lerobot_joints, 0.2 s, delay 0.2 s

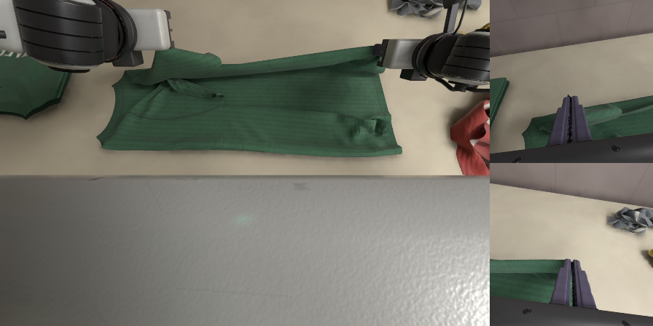R joints 89 66 -112 112 -156 45 -98, 599 -320 901, 79 0 -61, 0 -100 0, 5. L joints 111 44 -119 130 36 -71 102, 541 169 994, 80 0 -60, 0 -100 0, 3. Torso joints 356. Base. Head 0 66. Camera 130 0 1301, 41 0 -91, 0 -100 0
{"right_j1.pos": 88.9, "right_j2.pos": 65.6, "right_j3.pos": -111.8, "right_j4.pos": 112.1, "right_j5.pos": -156.3, "right_j6.pos": 44.7, "right_j7.pos": -98.0, "right_grip.pos": 4, "left_j1.pos": 110.7, "left_j2.pos": 44.1, "left_j3.pos": -119.4, "left_j4.pos": 129.8, "left_j5.pos": 35.7, "left_j6.pos": -71.3, "left_j7.pos": 102.3, "left_grip.pos": 3, "t1.pos": 355.7, "forward.pos": 0.0, "left.pos": 0.0, "turn_left.pos": 0.0, "pan.pos": 0.0, "tilt.pos": 65.9}

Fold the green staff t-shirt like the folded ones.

{"right_j1.pos": 79.8, "right_j2.pos": 67.7, "right_j3.pos": -104.3, "right_j4.pos": 114.3, "right_j5.pos": -163.3, "right_j6.pos": 45.7, "right_j7.pos": -96.4, "right_grip.pos": 4, "left_j1.pos": 106.1, "left_j2.pos": 43.6, "left_j3.pos": -122.7, "left_j4.pos": 135.9, "left_j5.pos": 26.5, "left_j6.pos": -77.3, "left_j7.pos": 109.2, "left_grip.pos": 4, "t1.pos": 354.6, "forward.pos": 0.1, "left.pos": 0.0, "turn_left.pos": 0.0, "pan.pos": 0.0, "tilt.pos": 65.9}
